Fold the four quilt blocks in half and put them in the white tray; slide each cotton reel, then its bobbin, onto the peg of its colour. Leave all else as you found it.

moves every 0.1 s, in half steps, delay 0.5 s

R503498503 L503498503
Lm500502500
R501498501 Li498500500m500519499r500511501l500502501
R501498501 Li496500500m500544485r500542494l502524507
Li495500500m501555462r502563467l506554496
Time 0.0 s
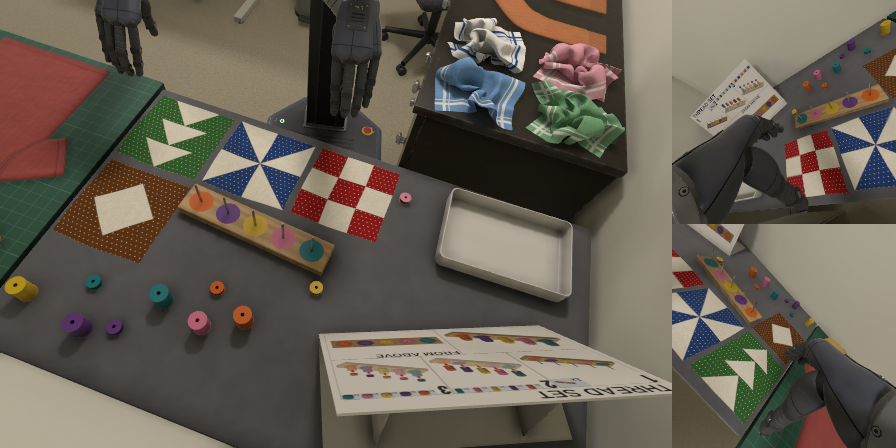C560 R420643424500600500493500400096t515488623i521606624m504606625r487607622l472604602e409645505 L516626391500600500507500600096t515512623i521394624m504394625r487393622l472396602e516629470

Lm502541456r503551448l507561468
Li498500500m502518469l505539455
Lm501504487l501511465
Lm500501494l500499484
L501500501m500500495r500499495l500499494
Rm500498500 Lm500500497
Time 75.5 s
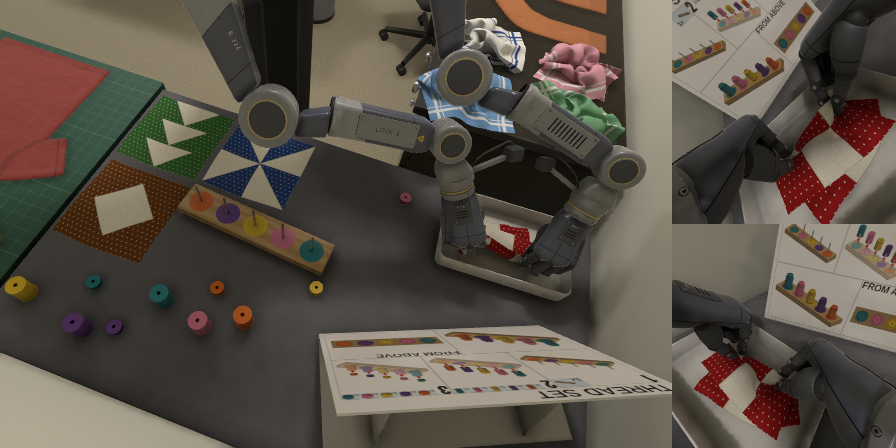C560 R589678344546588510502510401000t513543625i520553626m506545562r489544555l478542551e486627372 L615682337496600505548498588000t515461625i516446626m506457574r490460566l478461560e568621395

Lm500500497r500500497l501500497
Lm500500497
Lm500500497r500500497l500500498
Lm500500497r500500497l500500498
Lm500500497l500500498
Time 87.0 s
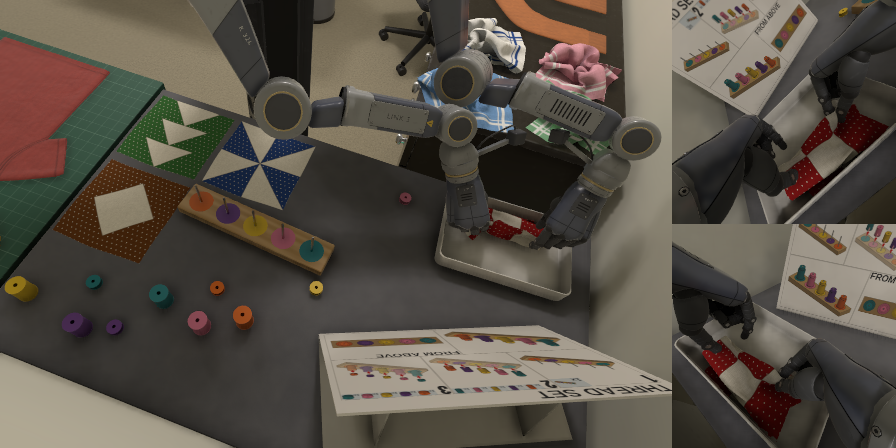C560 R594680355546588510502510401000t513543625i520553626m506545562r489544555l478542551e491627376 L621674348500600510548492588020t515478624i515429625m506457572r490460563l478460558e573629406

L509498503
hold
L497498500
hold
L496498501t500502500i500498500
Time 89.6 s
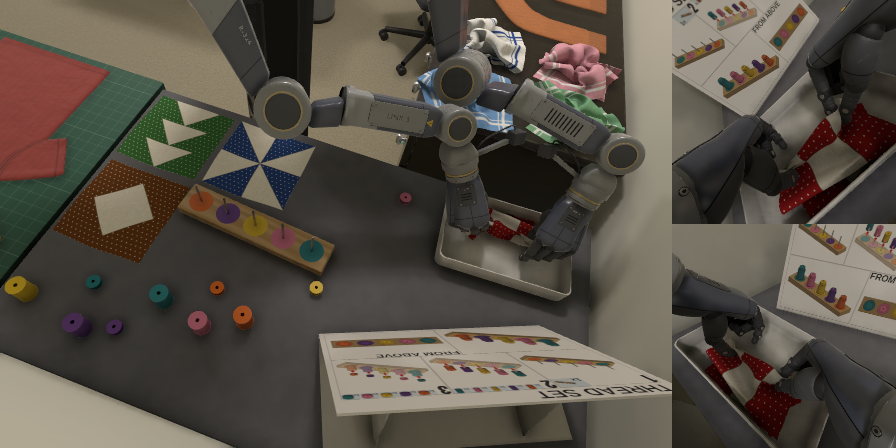C560 R594680355546588510502510401000t513543625i520553626m506545562r489544555l478542551e491627376 L618682345496600505548497588022t515479624i515428625m506457574r490460566l479461560e573630406

hold
Li499500500
hold
Lt500495500i500504500
hold
L499500504i500505500
Lt500496500i500505500
L499502504t500496500i500505500
L499502504t500496500i500505500
L499502507t500496500i500506500
Lt500496500i501506500
Lt500496500i501507500
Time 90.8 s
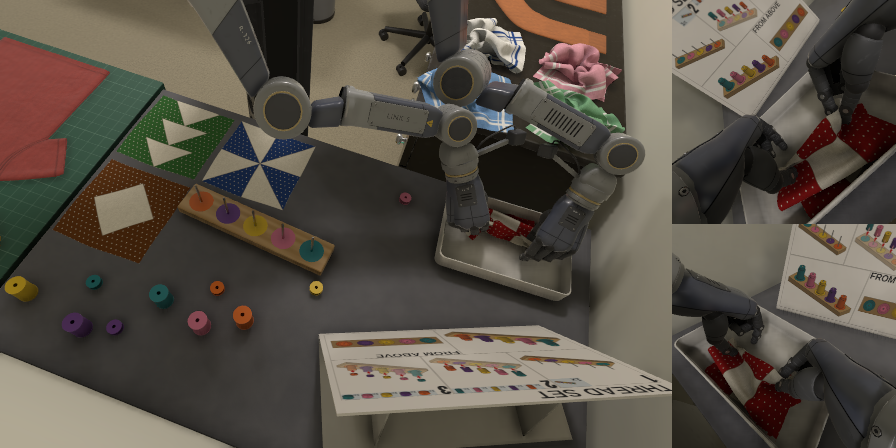C560 R594680355546588510502510401000t513543625i520553626m506545562r489544555l478542551e491627376 L618682345496600505548498588016t515474624i515430625m506457574r490460566l479461560e573630406

L500502506t500496500i501507500
Lt500496500i501507499
Lt500496500i501508499
Lt500496500i501507500
Lt499496500i500505500
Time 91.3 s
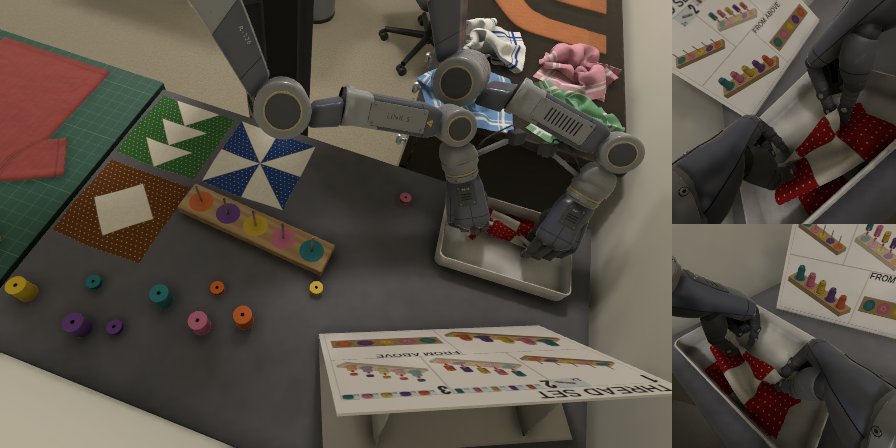C560 R594680355546588510502510401000t513543625i520553626m506545562r489544555l478542551e491627376 L618682345496600504548498588008t515468624i515435626m506457574r490460566l479461560e573630407

Lt500496500i501506499
Lt500495500i501507498
Li501503499
Lt501489496i502513495m500500499r500500499
Lt502478490i504526489m500500497r500500497l500500498
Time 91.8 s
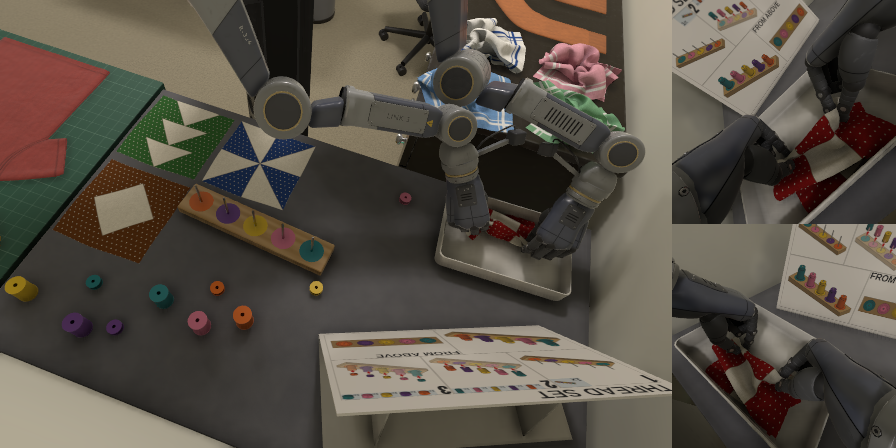C560 R594680355546588510502510401000t513543625i520553626m506545562r489544555l478542551e491627376 L619682345496600505548498588000t516462624i516445626m506457574r490460566l479461560e573630407

Lt504468483i507536481
Lt504467483i507536480m500500497r500500497l501500497
Lm500500497r500500497
Lm500500497r500500497l501499497
R497496500 L497500503t504466483m500500497r500500497
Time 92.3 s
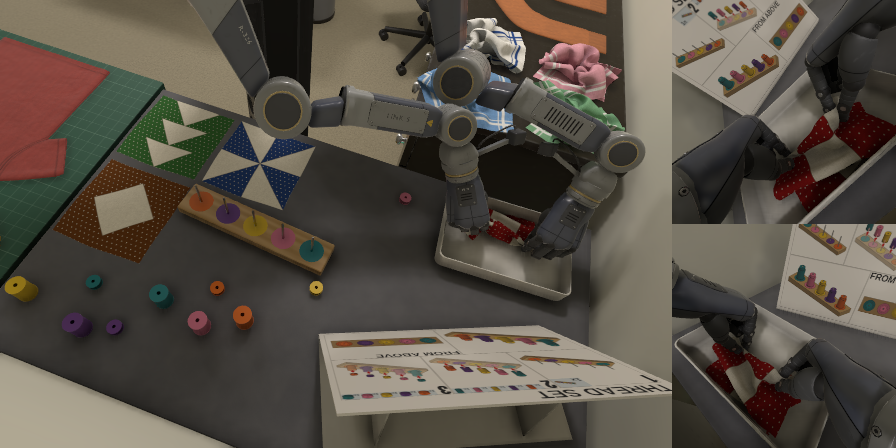C560 R594680355546588510502510401000t513543625i520553626m506545562r489544555l478542551e491627376 L619682346496600505548497588000t515460625i517445626m506457574r490460566l479461560e573630407

R497492500 L497492503m500500497r500500497l500500498
R499486501e503490491 L497482503m500500497l500500498
R499478501 L499472501m500500497r500499498l500500498
R497474500 L499464501l500499498
R497472500 L499462501m500499498r499499498
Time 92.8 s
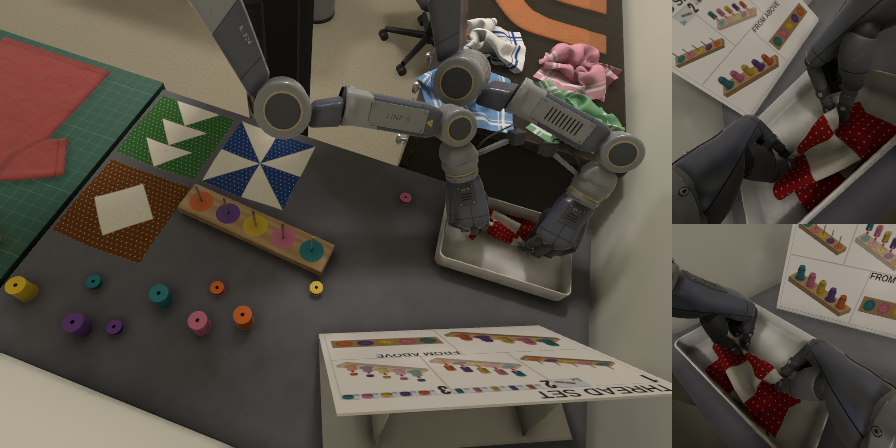C560 R594680355546588510502510401000t513543625i520553626m506545562r489544555l478542551e491627376 L619682346496600505548497588000t515461625i517448626m506457569r490460561l480461556e573630407

R499470501 L499462501r499499499l500499499
R499468501 L499462504m500499499l500499499
R499468504499500501500 L499464504m500499499r500498499
R499468504496500501500 L500464506499500501500l500499499
R499466507494500500500 L500464508e503490489
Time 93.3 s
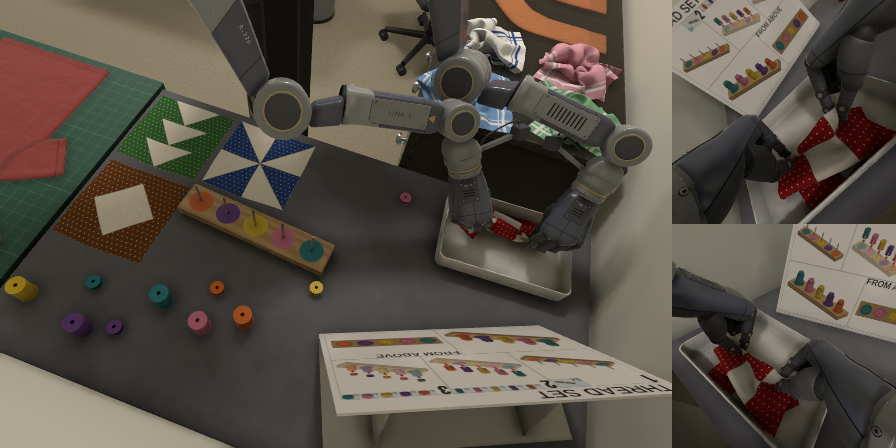C560 R594675355546588510502510401000t513543625i520553626m506545562r489544555l478542551e491625374 L619676346497600505548497588000t515461625i517448626m506457564r491459558l479460552e573629406

R500464508494500500500 L501464510
R500464508494500500500 L501464510500500503500
R501462510492500500500 L504466513
R500464511492500500500 L504468513499500501500
R500470508494500500500 L501472510499500501500
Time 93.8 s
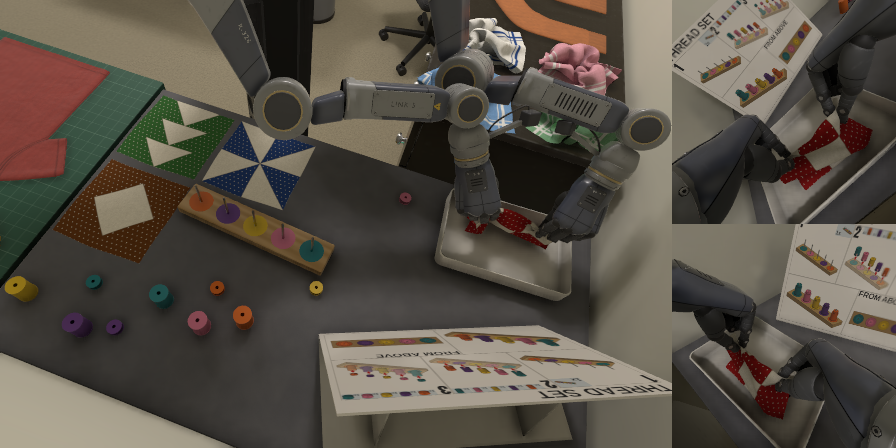C560 R594667355545589508501508400000t513543625i520553626m506545562r489544555l478542551e492624373 L620666347496600504548498588000t515461625i517448626m506455563r490457556l478458551e574628405

R499480507494500500500 L499480507
R497490503 L499490504
hold
hold
hold
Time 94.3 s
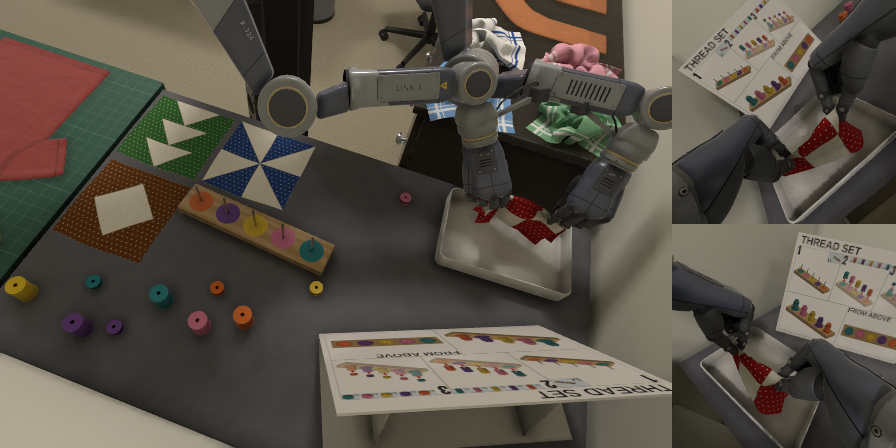C560 R595658357545589503501502400000t513543625i520553626m506545562r489544555l478542551e493622373 L621658349494600504548499588000t515461625i517448626m506455562r490457556l478458551e575626404

hold
hold
hold
Le509504508
Le517510523
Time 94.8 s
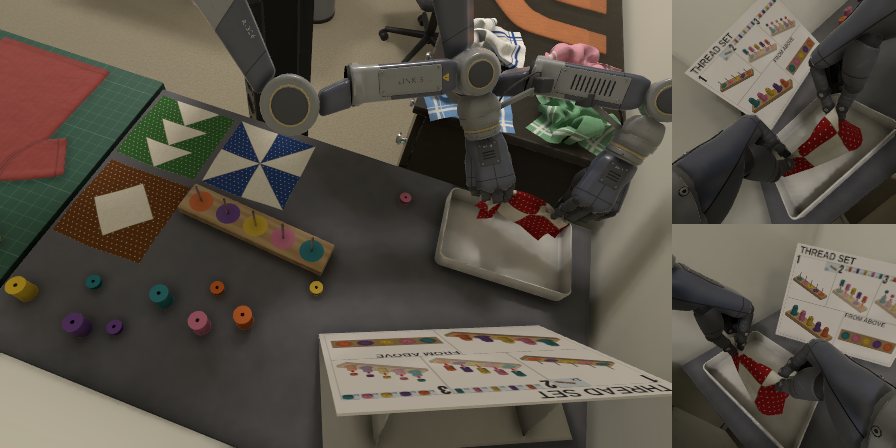C560 R595656358545589501501500400000t513543625i520553626m506545562r489544555l478542551e494621373 L621656350494600504548500588000t515461625i517448626m506455562r490457556l478458551e576626403

Le523510531
Le524508532
Le526508531
Le526506531
Le526502531
Le526500531
Le527500530
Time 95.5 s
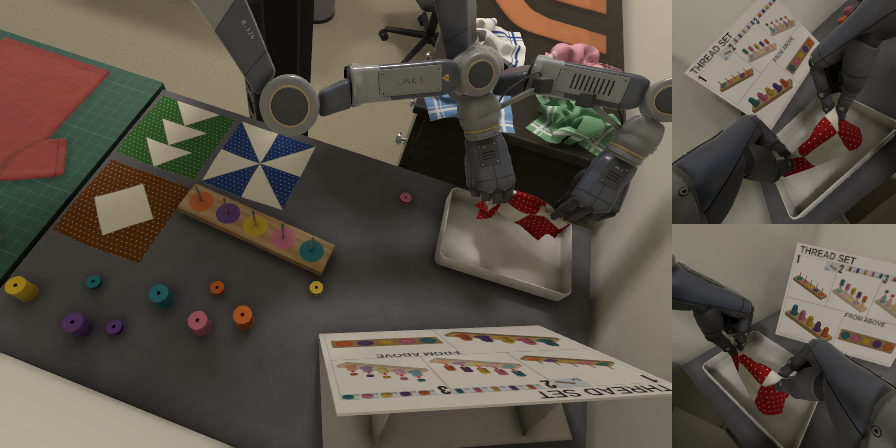C560 R595656358545589501501500400000t513543625i520553626m506545562r489544555l478542551e494622373 L621656350494600504548500588000t515461625i517448626m506455562r490457556l478458551e579628407

Le528498531
Le527494530
R501498510 L500496508e520494525
R504498518 L504498518e513500521
R507498530 L507498530e506504520
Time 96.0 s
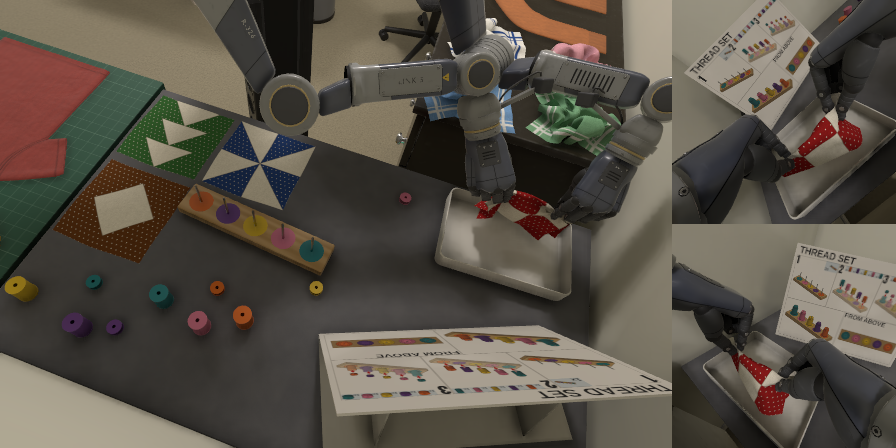C560 R595656358545589501501500400000t513543625i520553626m506545562r489544555l478542551e494621373 L621656350494600504548499588000t515461625i517448626m506455562r490457556l478458551e585629416

R510498538 L510498538
R512498542500500497500 L512498542
R510500541 L510500541
R510502538 L510498538
R510502538 L510500538
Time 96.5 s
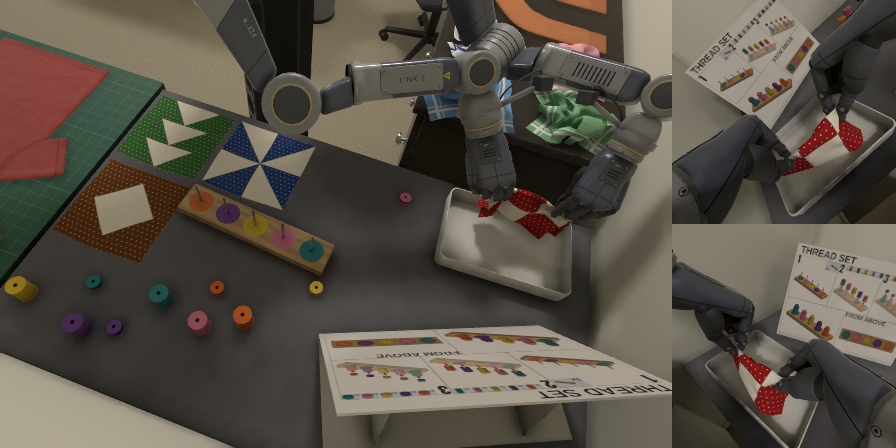C560 R596656360545589501501500400000t513543625i520553626m506545562r489544555l478542551e496621375 L622656352494600504548500588000t515461625i517448626m506455562r490457556l478458551e591629425

R512508540506500500500 L512506540506500497500
R512516540511500500500 L512514540510500496500
R507524527511500500500e510494510 L507526527510500496500
R500532511508500500500 L500534511507500496500
R496532499506500500500 L497532500506500497500
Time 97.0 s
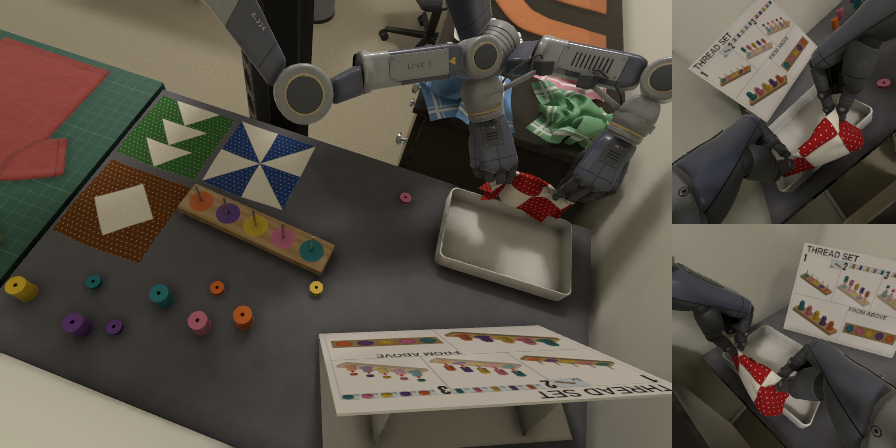C560 R599656370546589501501500400000t513543625i520553626m506545562r489544555l478542551e499620379 L625656362494600503548500588000t515461625i517448626m506455562r490457556l478458551e591631429

R494528494 L493526493503500497500
R490518482 L490516482
R486508469 L486508469
R483502460 L483502458
R480504455 L480502455
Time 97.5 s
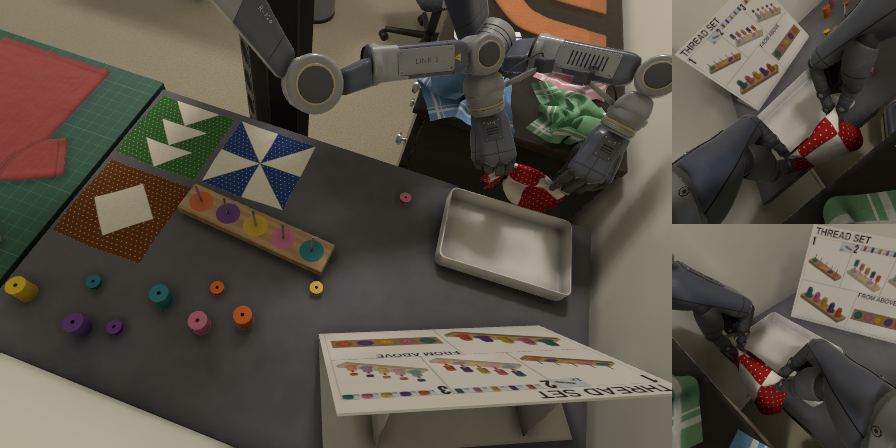C560 R602663378546589507501508400000t513543625i520553626m506545562r489544555l478542551e502620383 L628663370497599510548492588000t515461625i517448626m506455562r490457556l478458551e590633432

R481506456 L481504456
R484506459 L484506462
R486508463 L484508465
R484510465 L484510465
R486510472 L487510470
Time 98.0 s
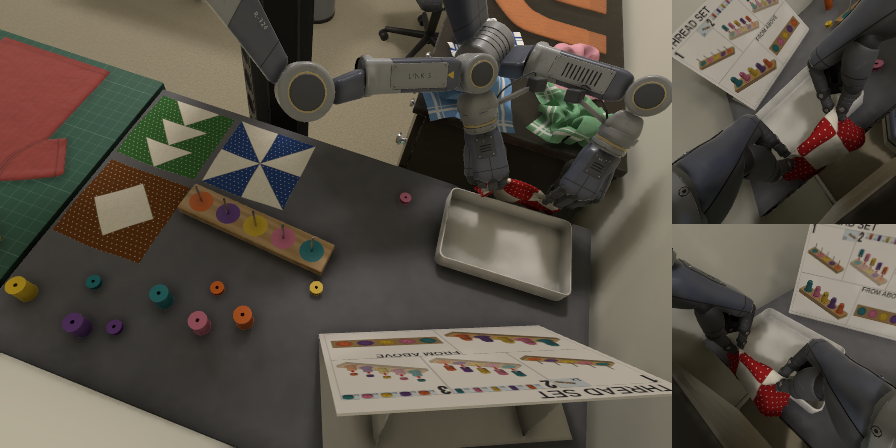C560 R600666372546589508501508400000t513543625i520553626m506545562r489544555l478542551e498622380 L626666363498599511547491588000t515461625i517448626m506455562r490457556l478458551e589633430

R490506479 L490506479
R494502489 L493502490
hold
hold
hold
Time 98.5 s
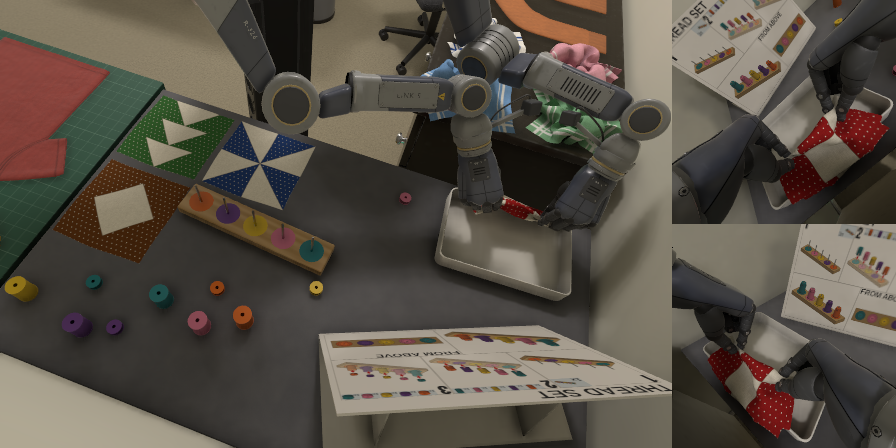C560 R596669360546589508501509400000t513543625i520553626m506545562r489544555l478542551e493624376 L622669352498599511547491588000t515461625i517448626m506455562r490457556l478458551e589630424

hold
R496502496 L496500496
R493504490 L493504490
R490508484 L491508483
R489510480 L491510480
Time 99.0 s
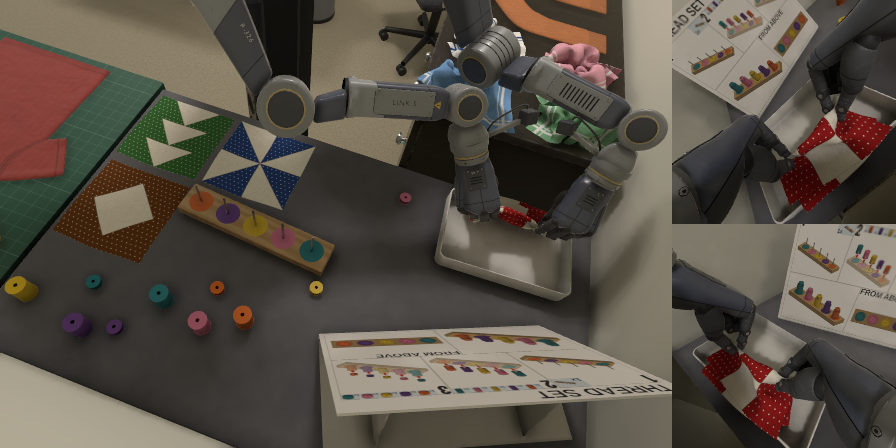C560 R595670357546588508501508400000t513543625i520553626m506545562r489544555l478542551e492625375 L621670349498599511547491588000t515461625i517448626m506455562r490457556l478458551e589630422

R490512479 L489510480
R490512479 L489510480
R490512479 L490510482
R490512479 L491512480
R490512482 L491512480
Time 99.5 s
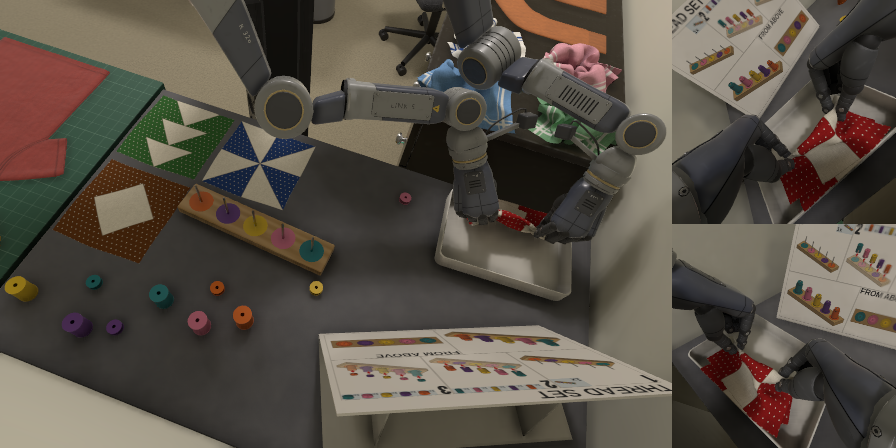C560 R594671355546589508501508400000t513543625i520553626m506545562r489544555l478542551e491625375 L620671347498599511547491588000t515461625i517448626m506455562r490457556l478458551e589629421

R490512482e496496490 L490514482
R490514482 L490514482
R491514483 L490512482
R493512487 L491510486
R494506492 L494508492
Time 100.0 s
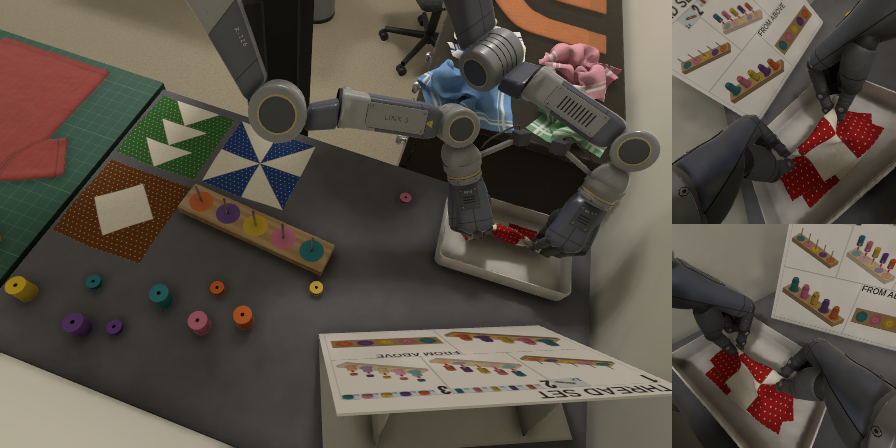C560 R592675349546589508501508400000t513543625i520553626m506545562r489544555l478542551e489626374 L618675341498599511547491588000t515461625i517448626m506455562r490457556l478458551e588628418

R496502496
hold
hold
hold
Rt503517494i499484493m500500501r500499501l500500501 L496498501t503470486i506530484m500500501l500500501
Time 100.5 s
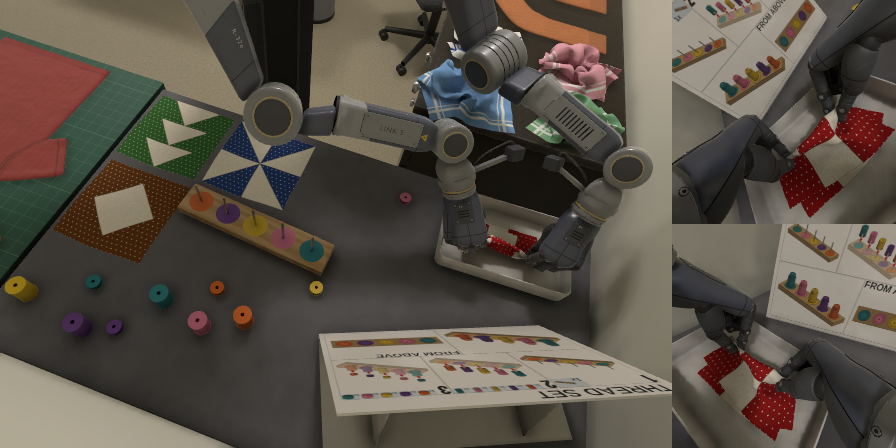C560 R591679344546589508501508400000t513543625i520553626m506545562r489544555l478542551e488626372 L616679336498599511547491588000t515461625i517448626m506455562r490457556l478458551e588626414

R497496500t502504498i498494497m500499505l501498504 L496496499t501486493i502513493m500501505r500502503
R496496499t502488500i497509499m500498508r501496506l501498506 Lt500505499i499491500m500502510r500502507l501502505
R496496496t504483499i498516500m500500508r500498509l501498507 L497496497t500513500i499485500m500500508r500502505l501503508
R496496496t504483499i497516500m500500504 L494496497t500515501i499484500m500500506r500501503
R496494496t501491499i498508500m500500502r500500504l500499503 L494492497t500510501i499490500r500500502
R496488499t500497500m500500502r500500502 L496488499t500503500i500498500r500500502
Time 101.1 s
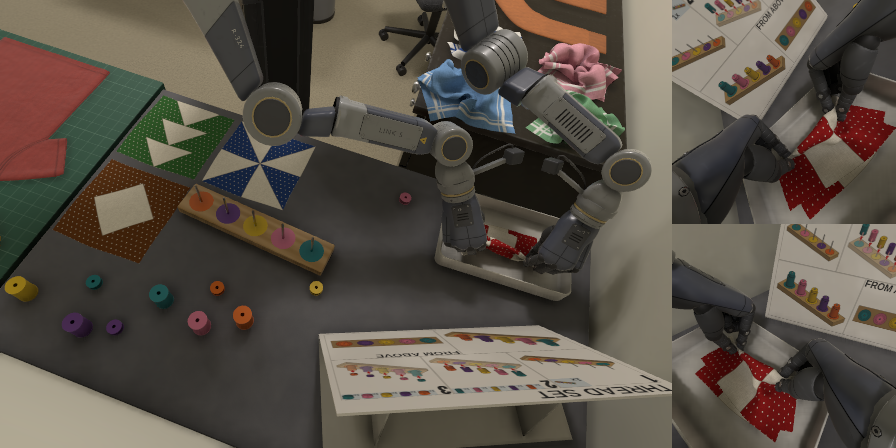C560 R590680344546588508501508400000t513543625i519553626m506545562r489543556l478542551e488626372 L616680336498599511547491588000t515461625i517447626m506455563r490457556l478458551e588625414

R496482501i500499500m500500502 L497482500i500501500m500500501r500500502
R496476501t500501500m500500502 L496476501r500500502
R497472500m500500502 L497470503r500500502
R499470501 L499468501
R499470501 L497470500
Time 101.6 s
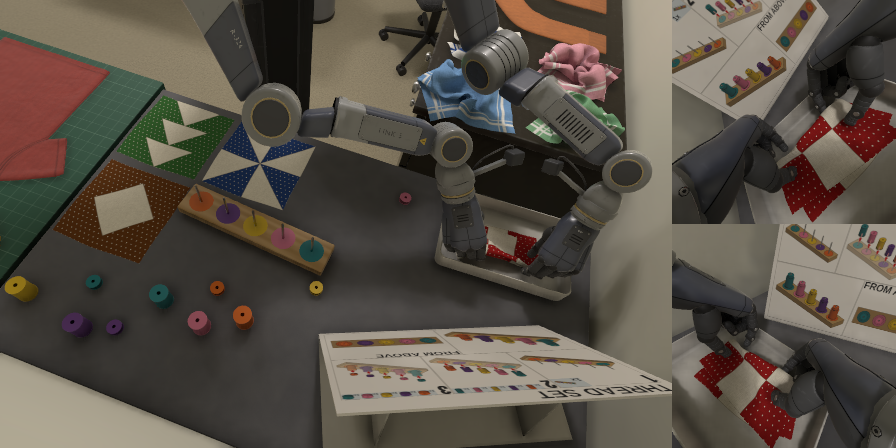C560 R590679342546588508501508400015t515526624i515568626m506544571r490540565l479539559e487626372 L616679335498599511547491588015t515474625i515432625m506456573r490460562l479461559e588625413

R497474500 L497476500
R497482500 L497482503
R497492500 L497490503
hold
hold
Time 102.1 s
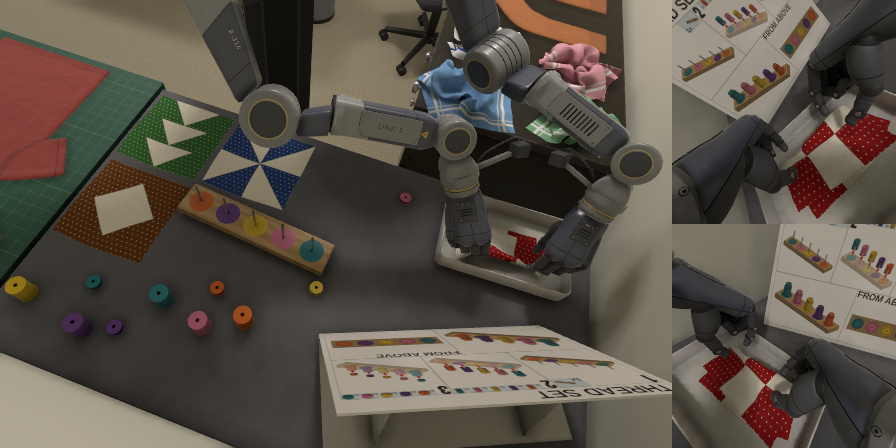C560 R590673342546588508501509400015t515526624i515568626m506544574r490540566l478539560e487625371 L616673334498599511547491588015t515474624i515432626m506456574r490460565l479461559e588624413

R496494501 L497494500
R496480501e501480496 L497480500e504478499
R499464501e501462496 L496462501e506460500
R499450501e503452497 L497450503e504452499
R497446503e501454499 L497446503e501452496
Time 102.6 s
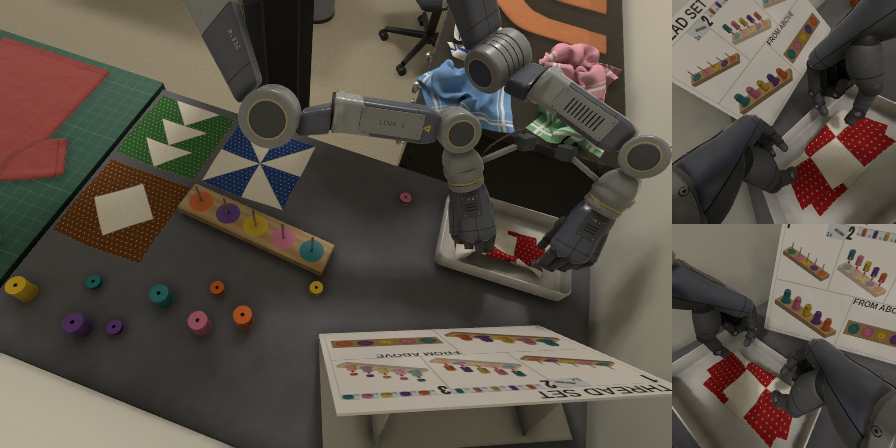C560 R590669342546588508501508400015t515526624i515568626m506544574r490540566l478539560e487625370 L616669334498599511547491588015t515474624i515432626m506456574r490460566l479461559e589624413

R497448503e501456499 L497450503e501452496
R499456501e503456500 L497456500e501454496
R497464500e503458500 L499464501e501456496
R497476500e501464501 L497474503e500460497
hold
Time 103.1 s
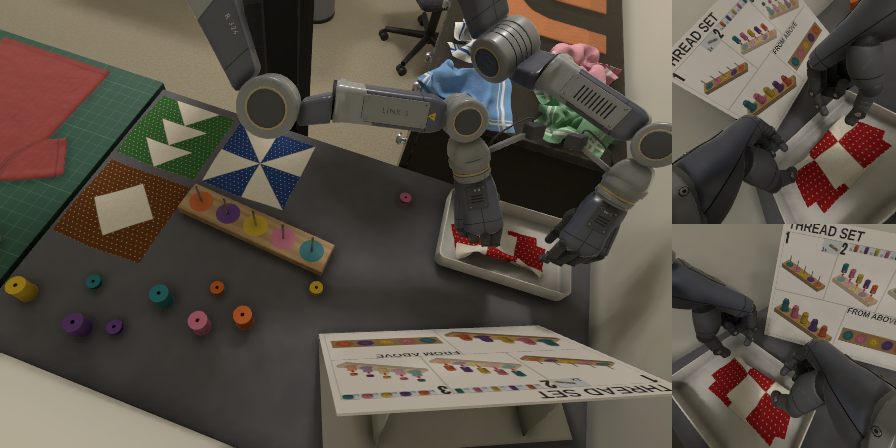C560 R590661342546588508501508400015t515526624i515568626m506544574r490540566l478539560e487619369 L615661334498599511547491588015t515474624i515432626m506456574r490460566l479461559e589618413

L496498501
hold
hold
hold
B499500497
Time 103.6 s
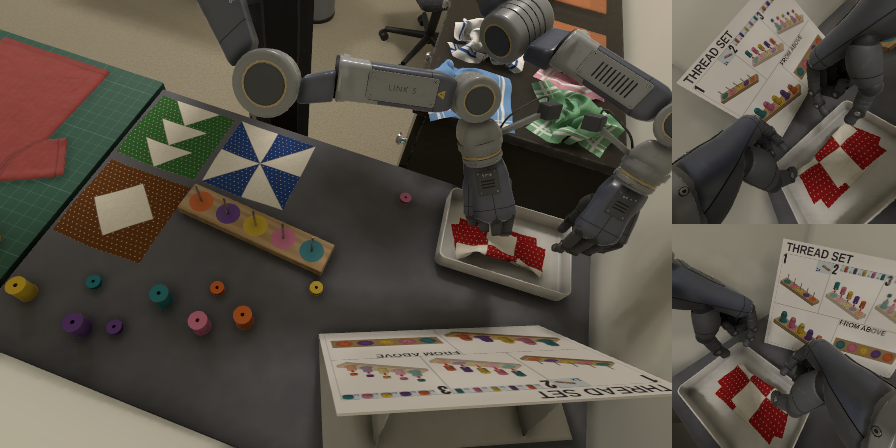C560 R590651342546588508501508400015t515526624i515568626m506544574r490540566l478539560e487607369 L616651334498599511547491588015t515474624i515432626m506456574r490460566l479461559e589607413

B494501487
B486502472
B479503458
B474504446
B469505437
R497498503 L497498503 B466506430
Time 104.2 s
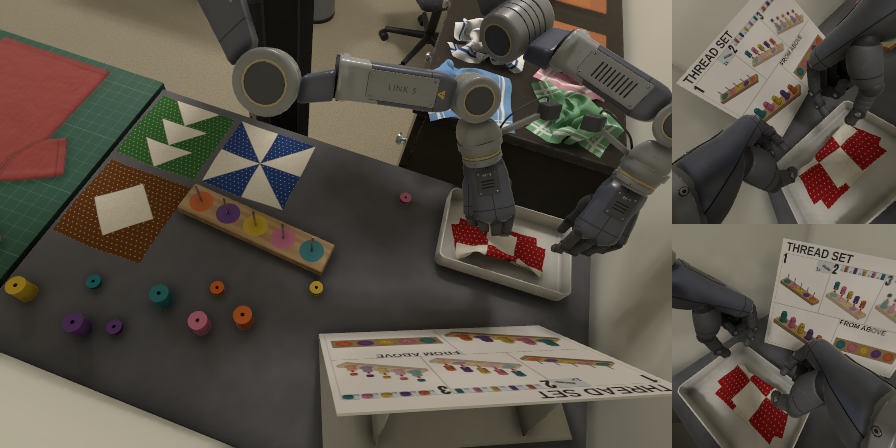C560 R590652342546589508501508400015t515526624i515568626m506544574r490540566l478539560e486607369 L615652334498599511548491587015t515474624i515432626m506456574r490460566l479461559e589606413

B465506428
B467506430
B469505436
B473505444
B479504455
